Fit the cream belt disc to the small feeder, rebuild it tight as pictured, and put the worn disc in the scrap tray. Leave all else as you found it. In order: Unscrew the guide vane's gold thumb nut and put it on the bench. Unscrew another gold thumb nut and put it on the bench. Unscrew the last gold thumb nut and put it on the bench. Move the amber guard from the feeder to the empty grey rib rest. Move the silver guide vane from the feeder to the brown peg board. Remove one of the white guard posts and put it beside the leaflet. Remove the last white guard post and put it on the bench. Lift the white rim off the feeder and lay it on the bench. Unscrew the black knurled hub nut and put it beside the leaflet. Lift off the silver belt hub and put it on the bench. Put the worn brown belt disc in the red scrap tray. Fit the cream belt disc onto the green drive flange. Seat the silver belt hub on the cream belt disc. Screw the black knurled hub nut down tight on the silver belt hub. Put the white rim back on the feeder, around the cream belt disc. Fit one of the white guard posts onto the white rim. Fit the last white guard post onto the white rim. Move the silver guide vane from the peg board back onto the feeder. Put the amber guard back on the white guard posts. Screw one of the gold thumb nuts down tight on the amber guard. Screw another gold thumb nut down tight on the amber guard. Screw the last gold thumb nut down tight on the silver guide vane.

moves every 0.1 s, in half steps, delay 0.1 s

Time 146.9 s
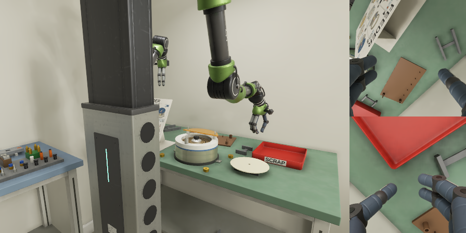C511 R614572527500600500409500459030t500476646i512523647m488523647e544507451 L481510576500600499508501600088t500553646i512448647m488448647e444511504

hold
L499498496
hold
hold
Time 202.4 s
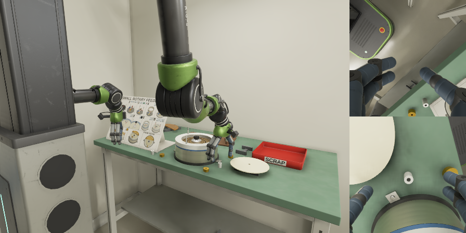C511 R548582467495600496415493447100t500440645i512558646m488558646e500510383 L431572491500600500501500600034t500526645i512475647m488475647e384504401

R493394508
R484394520
R465406548501506498500
R445426573503512497500
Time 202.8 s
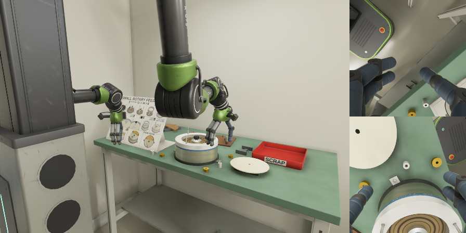C511 R547565469495600496415494447100t500440645i512558646m488558646e500510382 L431572491500600500501500600034t500526645i512475647m488475647e384504402

R428448595504516495500
R417466609504516495500
R414476612504516495500
R418484605504516495500
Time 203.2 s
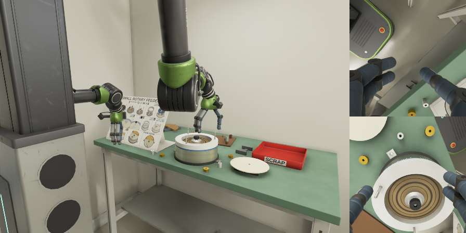C511 R535556485497600499411497455100t500440645i512558646m488558646e500508392 L431572491500600500501500600034t500526645i512475647m488475647e384504402

R439504580
R460524551501506496500
R480526523
hold
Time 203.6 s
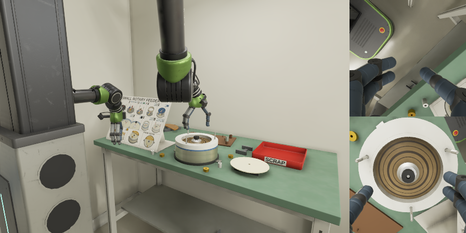C511 R525558498500600499408500460100t500440645i512558646m488558646e498504405 L431572491500600500501500600034t500526645i512475647m488475647e384504401

hold
hold
hold
R501518496
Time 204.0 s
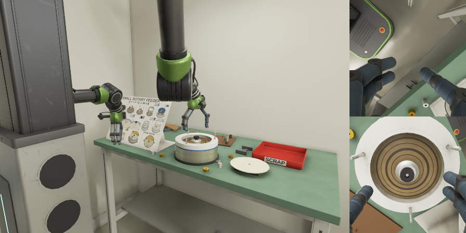C511 R525559499500600500408500461100t500440645i512558646m488558646e498503406 L431572491500600500501500600034t500526645i512475647m488475647e384504401

R501538496
R501558496
R501562496502502501500
R501562496
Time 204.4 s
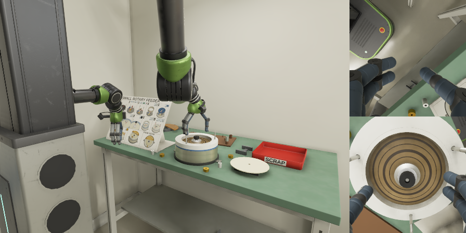C511 R525565499500600500408500461100t500440645i512558646m488558646e498503406 L431572491500600500501500600034t500526645i512475647m488475647e384504401

R501556496
R501540498
hold
hold
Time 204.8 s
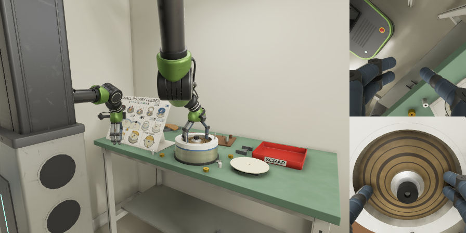C511 R525574499500600500408500461100t500440645i512558646m488558646e498503407 L431572491500600500501500600034t500526645i512475647m488475647e384504401

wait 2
Rt500488501i500508501m500508501
Rt500485500i500512500m500511500
Rt500484498i500512499m500512499
Rt500479492i500514497m500513497
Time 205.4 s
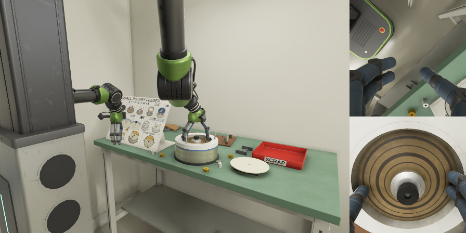C511 R525575499500600500408500461115t500433647i512565647m488565647e498502407 L431572491500600500501500600034t500526645i512475647m488475647e384504401

Rt500472486i500519494m500517495
Rt500464478i500524490m500521492
Rt500459472i500532484m500527488
Rt500459472m500532485
Rt500459472i500532485
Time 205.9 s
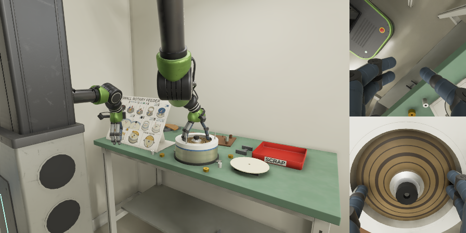C511 R525574499499600500408499461116t500431647i512564649m488564649e498502408 L431572491500600500501500600034t500526645i512475647m488475647e384504402

Rt500460474
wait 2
R501486498
R501472498
R501454498
R501438498
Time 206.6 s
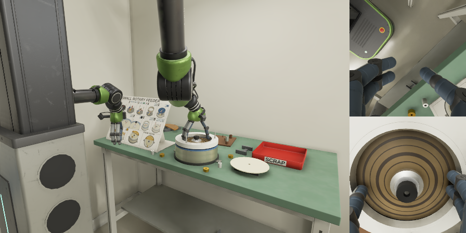C511 R525573499500600500408500461116t500431648i512564649m488564649e498503407 L431572491500600500501500600034t500526645i512475647m488475647e384505402

R501430498
R501430498
R501430498
R508432502
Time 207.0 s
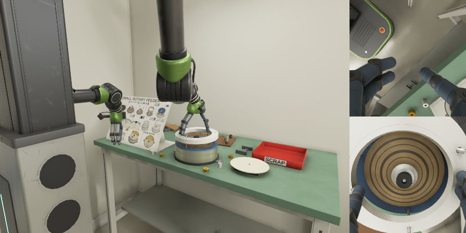C511 R523563498499600500408498461126t500425646i512585641m488585641e498503406 L431572491500600500501500600034t500526645i512475647m488475647e384504401

R511448503t500497499i500493505m500492505
Rt500518513
Rt500519514
R497496497
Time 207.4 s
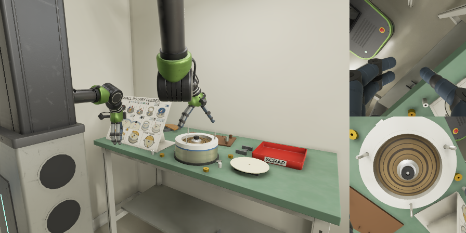C511 R525555499500600500408500461126t500411638i512586641m488585641e498503406 L431572491500600500501500600034t500526645i512475647m488475647e384504402

hold
Ri500499500
hold
hold
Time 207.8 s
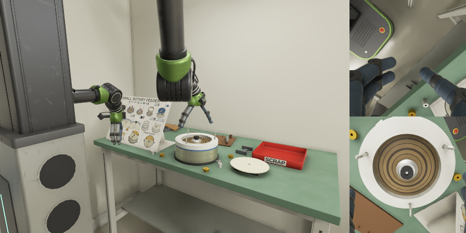C511 R524555498500600500408500461126t500416641i512582643m488583643e498503406 L431572491500600500501500600034t500526645i512475647m488475647e384504401

hold
R501500498
hold
hold
R499504498t500517504i500483504m500483504
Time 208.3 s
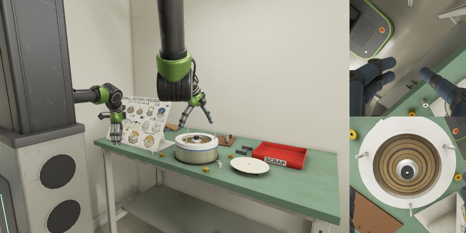C511 R525555499500600500408500461126t500416641i512582643m488583643e498503406 L431572491500600500501500600034t500526645i512475647m488475647e384504401

R501510498t500521504i500480504m500479504
R501514498i500483503m500482503
R501514498t500506501i500498501m500498501
R501516498t500514503i500489502m500489502
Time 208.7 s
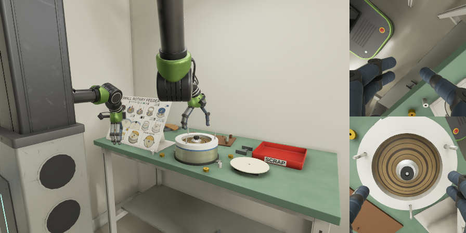C511 R525557499500600500408500461110t500436645i512563647m488563647e498503406 L431572491500600500501500600034t500526645i512475647m488475647e384504401

R499516498t500504500i500497500m500497500
R499516498t500502499i500498499
R499516498t500499499i500501499m500501499
R501516498t500521500i500484501m500484501
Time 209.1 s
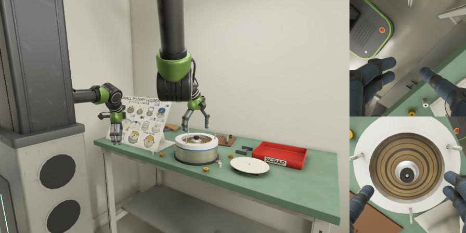C511 R525560499500600500408500461101t500441646i512560647m488559647e498503406 L431572491500600500501500600034t500526645i512475647m488475647e384504401

R501516498500498500500t500499500i500498500m500499500
R501514498i500502499
R499516498m500507499
R499516498
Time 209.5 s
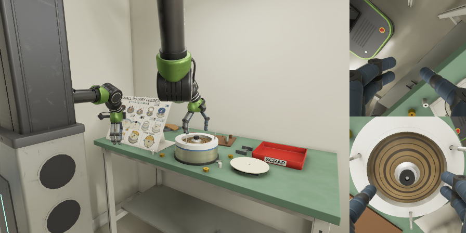C511 R525563499500600500408500461096t500443646i512556647m488556647e498503406 L431572491500600500501500600034t500526645i512475647m488475647e384504401

R501516498
R501516498
R501516496
R499516496
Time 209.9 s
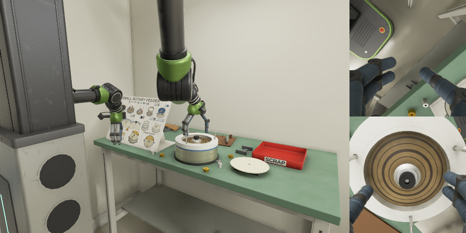C511 R525566499500600500408500461101t500440646i512558647m488558647e498503406 L431572491500600500501500600034t500526645i512475647m488475647e384504401

R499516498
R499522498
R499526498
R501532498
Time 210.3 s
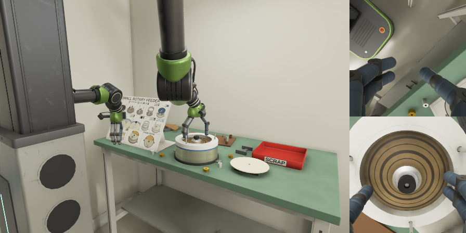C511 R525569499500600500408500461101t500440646i512558647m488558647e498503407 L431572491500600500501500600034t500526645i512475647m488475647e384504401

R501534498
R501524498
hold
hold
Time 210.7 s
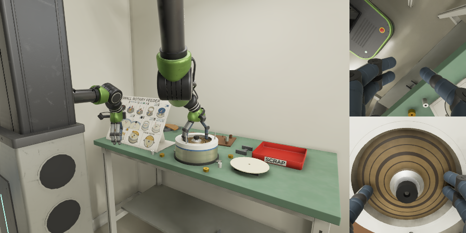C511 R525574499500600500408500461101t500440646i512558647m488558647e498502407 L431572491500600500501500600034t500526645i512475647m488475647e384504401

hold
Rt500491500i500510500m500511500
Rt500484499i500512500m500513499
Rt500484498i500512499m500513498
Rt500482495i500513497m500515496
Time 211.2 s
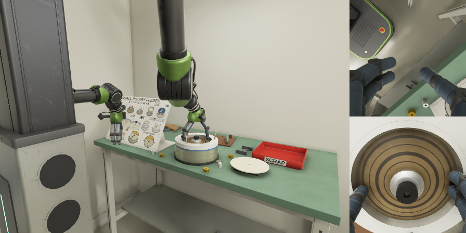C511 R525574499500600500408500461115t500433647i512565647m488565648e498502407 L431572491500600500501500600034t500526645i512475647m488475647e384504401

Rt500475489i500518494m500520493
Rt500467481i500524490m500525489
Rt500460474i500530486m500532484
R501502498i500532484
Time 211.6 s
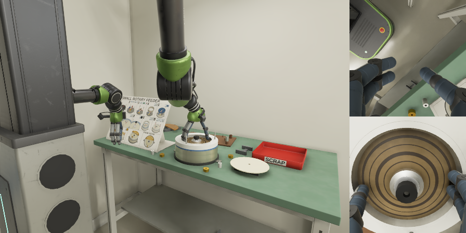C511 R524574499500600500408500461115t500432649i512565649m488565649e498502407 L431572491500600500501500600034t500526645i512475647m488475647e384504401

Rt500459472
hold
hold
hold
hold
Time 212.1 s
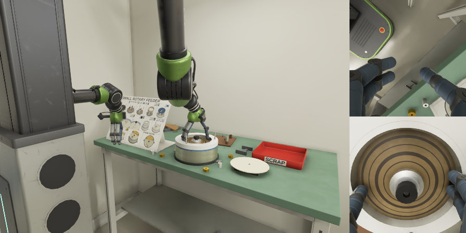C511 R524574499499600500408499461115t500432647i512564649m488564649e498502408 L431572491500600500501500600034t500526645i512475647m488475647e384504402

R501496498
R501490498
R501484498
R499478498
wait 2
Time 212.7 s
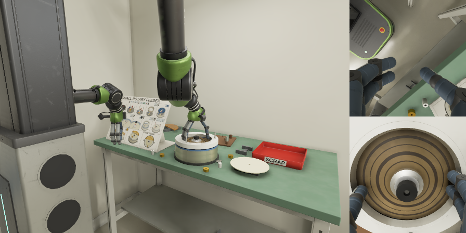C511 R525573499500600500408500460115t500431647i512564649m488564649e498503407 L431572491500600500501500600034t500526645i512475647m488475647e384504401

hold
R501496498
R501496498
hold
R501488498
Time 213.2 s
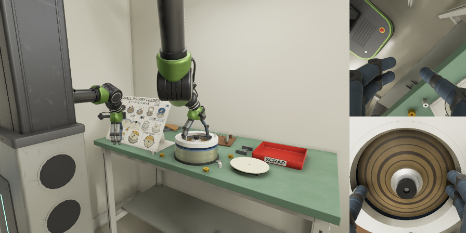C511 R524572499500600500408500461115t500431647i512564649m488564649e498503407 L431572491500600500501500600034t500526645i512475647m488475647e384504401

R501476498
R501464498
R501458498
R501454498
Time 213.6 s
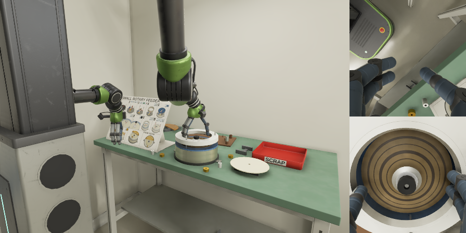C511 R525568499500600500408500460115t500431647i512564649m488564649e498503406 L431572491500600500501500600034t500526645i512475647m488475647e384504401

R501454498
R501454498
R501454498
R501456498
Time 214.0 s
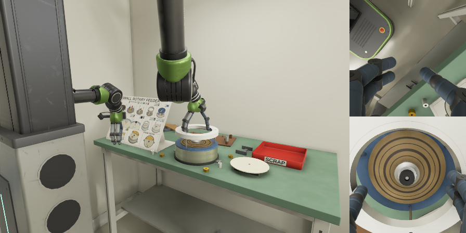C511 R525561499500600500408500460115t500431647i512564649m488564649e498503406 L431572491500600500501500600034t500526645i512475647m488475647e384504401

R501456498
R501462498
hold
hold
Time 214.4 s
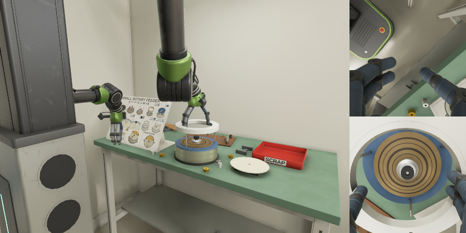C511 R525555499500600500408500461115t500431647i512564649m488564649e498503406 L431572491500600500501500600034t500526645i512475647m488475647e384504401

hold
hold
R511482484500502500500
R528470469
R560472441500506500500
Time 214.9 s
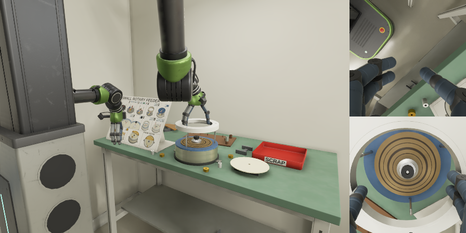C511 R525554499500600500408500461115t500431647i512564649m488564649e498503406 L431572491500600500501500600034t500526645i512475647m488475647e384504401

R586484415500508500500
R607498394498510499500
R615502386500510500500
R618502385500510500500
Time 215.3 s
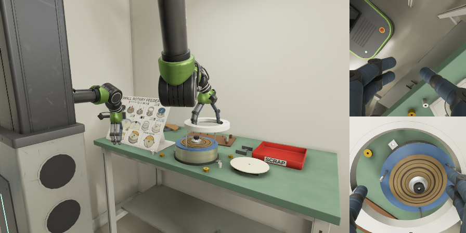C511 R537551487500600500407500464115t500431647i512564649m488564649e500506397 L431572491500600500501500600034t500526645i512475647m488475647e384504401

R618502385500510500500
R616500384498510499500
R616502384498510499500
R616502384499510498500
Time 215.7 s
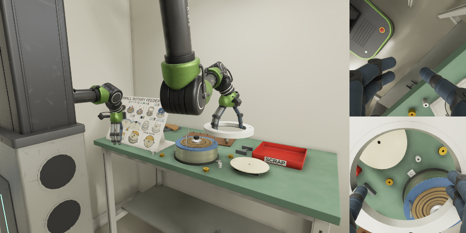C511 R558552468499600500405499470115t500431647i512564649m488564649e503509387 L431572491500600500501500600034t500526645i512475647m488475647e384504401

R616502384499510498500
R616502384501510498500
R615500386501510498500
R615500386498512499500
